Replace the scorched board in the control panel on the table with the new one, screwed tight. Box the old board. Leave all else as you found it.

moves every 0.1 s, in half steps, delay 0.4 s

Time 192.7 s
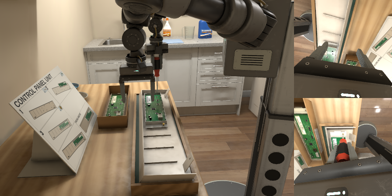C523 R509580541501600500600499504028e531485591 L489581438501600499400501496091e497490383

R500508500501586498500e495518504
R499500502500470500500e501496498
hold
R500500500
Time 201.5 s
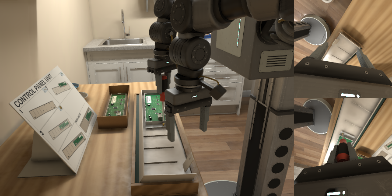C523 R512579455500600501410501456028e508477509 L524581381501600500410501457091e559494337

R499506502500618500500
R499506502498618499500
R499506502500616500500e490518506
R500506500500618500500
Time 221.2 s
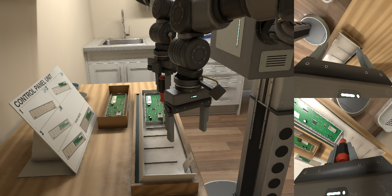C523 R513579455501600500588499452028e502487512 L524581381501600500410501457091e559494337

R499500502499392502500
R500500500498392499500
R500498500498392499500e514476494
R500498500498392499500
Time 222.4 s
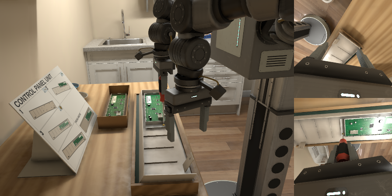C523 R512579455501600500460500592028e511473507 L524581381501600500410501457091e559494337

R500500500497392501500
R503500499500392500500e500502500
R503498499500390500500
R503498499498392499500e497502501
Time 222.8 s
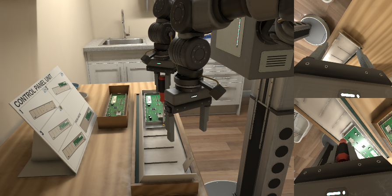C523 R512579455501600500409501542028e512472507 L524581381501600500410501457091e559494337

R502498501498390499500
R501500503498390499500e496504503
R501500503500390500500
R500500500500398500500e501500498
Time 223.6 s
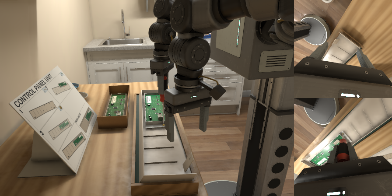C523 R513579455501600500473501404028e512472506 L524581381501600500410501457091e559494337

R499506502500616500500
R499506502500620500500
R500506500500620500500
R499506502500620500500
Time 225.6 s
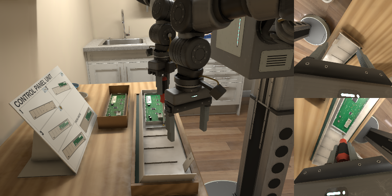C523 R512580456501600501576499565028e501489512 L524581381501600500410501457091e559494337

R500506500500620500500
R501506498500612500500
R500506500500570500500
R500506500500528500500
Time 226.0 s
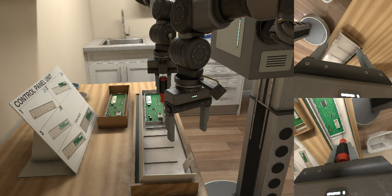C523 R513580456501600500596499471028e501489512 L524581381501600500410501457091e559494337

hold
hold
R500500500e501494503
R499496502498492499500e503488504
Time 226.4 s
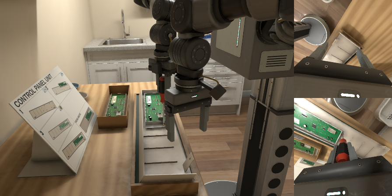C523 R513580455501600500567500426028e500492512 L524581381501600500410501457091e559494337

R499494502498454499500
R499496502498412499500
R501498503500392500500
R500498500500388500500e512474495
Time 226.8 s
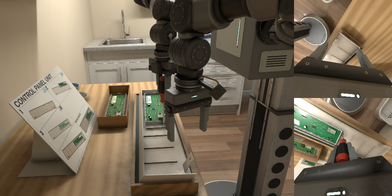C523 R513580455501600500569500428028e500491512 L524581381501600500410501457091e559494337

R498500499500388500500
R497500501498390499500
R499498502498390499500e511474497
R499498502497388501500
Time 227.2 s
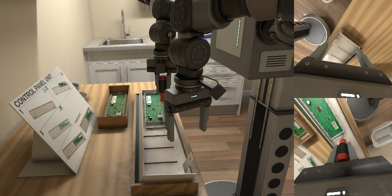C523 R513579456501600500599499483028e501488512 L524581381501600500410501457091e559494337

R500500500497388501500
R500500500498390499500e515476492
R500498500500388500500
R498498499499388502500
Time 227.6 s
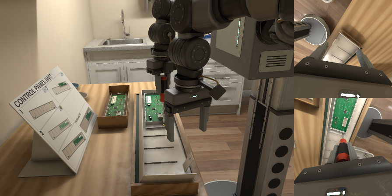C523 R512579456501600500571499571028e504481511 L524581381501600500410501457091e559494337

R500500500497388501500
R500500500498388499500e518476492
R500498500498388499500
R501498498498390499500e510488494
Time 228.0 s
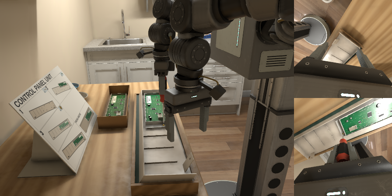C523 R512579455501600500494500600028e508476509 L524581381501600500410501457091e559494337

R501498498498388499500e504496497
R500500500499388502500e501502498
R500500500497388501500
R502500501498390499500e498502499
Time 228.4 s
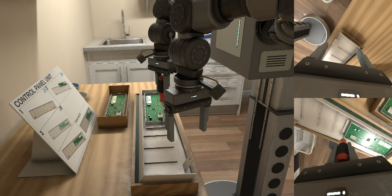C523 R512579455501600500421501561028e511472507 L524581381501600500410501457091e559494337

R502498501500388500500e498502499
R503498499500386500500e498502499
R502500501498388499500
R502500501498388499500e499502502
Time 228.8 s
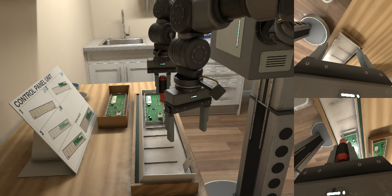C523 R512580455501600500402501482028e511472507 L524581381501600500410501457091e559494337

R502500501500388500500e497504501
R502500501500396500500
R499506502500436500500
R500510500500484500500
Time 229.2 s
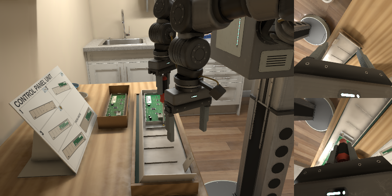C523 R513580455501600500450501414028e511472507 L524581381501600500410501457091e559494337

R500508500500542500500
R500508500500588500500
R498508499500608500500
R498508499500612500500
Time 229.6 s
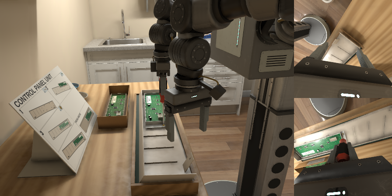C523 R513580455501600501495501400028e512472506 L524581381501600500410501457091e559494337

R497508501500612500500e481526510
R499508502500612500500e483526511
R499508502500612500500e483526511
R499508502500612500500
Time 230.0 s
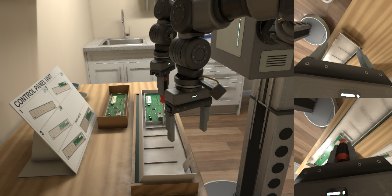C523 R513580455501600501430501429028e508477507 L524581381501600500410501457091e559494337

R499508502500612500500
R499508502500612500500
R499508502500612500500
R499508502501614498500
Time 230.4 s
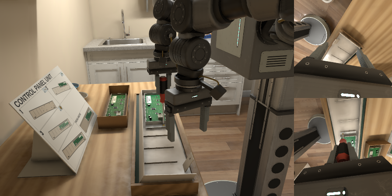C523 R512580455501600501400501493028e506480509 L524581381501600500410501457091e559494337

R499508502501614498500e491518504
R499508502500606500500e495512502
R502508501500564500500e496508503
R500508500500524500500e497508501
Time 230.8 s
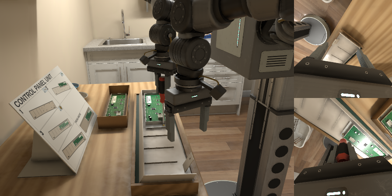C523 R512580455501600500435500576028e502487511 L524581381501600500410501457091e559494337

hold
hold
R500508500500550500500
R501508503500598500500
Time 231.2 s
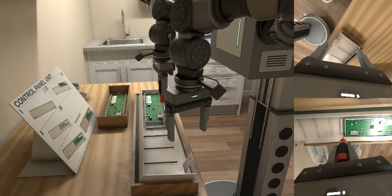C523 R512580455501600500479500598028e502487511 L524581381501600500410501457091e559494337

R501508503500614500500e495508504
R499508502500616500500e499502502
R502508501500616500500e498506499
R502508501500618500500e498506499
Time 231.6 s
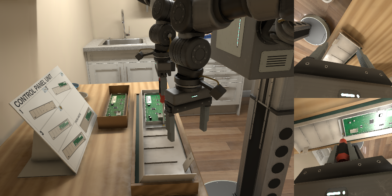C523 R512580456500600501514499599028e501490512 L524581381501600500410501457091e559494337

R500508500501618498500e496512500
R500508500501618498500e499506497
R501508498500618500500e500502500
R503508499500614500500e495516502
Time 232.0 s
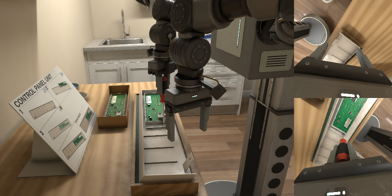C523 R513580456500600500585500553028e501489512 L524581381501600500410501457091e559494337

R500500500500482500500
R497500501
hold
hold
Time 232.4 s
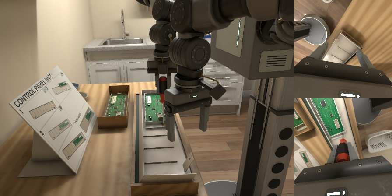C523 R513580456500600500596500472028e501490512 L524581381501600500410501457091e559494337

hold
R500486500 L491494518504524505469e495484509
R500474500 L478490536510550507500e492476511
R499464502 L470484552515568510500e489484512
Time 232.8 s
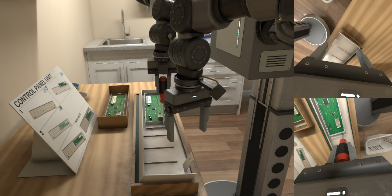C523 R512580456501600500600499499028e501489512 L524581381501600500410501457091e559494337

R499462502e511466508 L463480564518582514500e486502509
R495456502496498498500e508464518 L459478573519596515500
R488458505491498500500e499472536 L458478575520604518500
R470476514480496499500 L454476577519606524500
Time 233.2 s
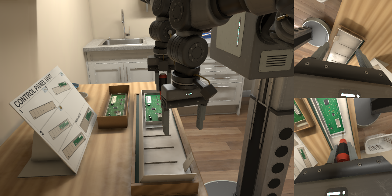C523 R512576456501600500600499499028e502486512 L520579388498600506401498487071e558490339

R452494522469494499500 L455474580518604530500
R443504526462494498500 L453474584519604537500
R443504526461494497500 L452474581519602542500
R445502523461494497500 L456474578519600544500e474504520
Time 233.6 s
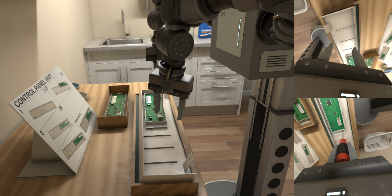C523 R509568456501600493600499502028e501480521 L510574404495597523421482558060e552490342

R446500521462494498500 L457472577518600546500e472498523
R451500519464494499500 L458474575516594551500e471502525
R455500521467496498500 L456474578515592560500e472506523
R458500519471496498500 L456474578515588565500e473508522
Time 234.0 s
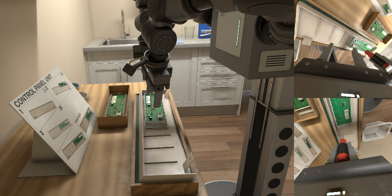C523 R497568462504593465600498507028e494490547 L500568422492591541492458590060e545491346

R464500517473496499500 L457474572515582565500e474508523
R468500513478496499500 L464476563514572559500e474512523
R474498511482498500500 L469480554511560551500e477510522
R479498509485498499500 L476484541508548540500
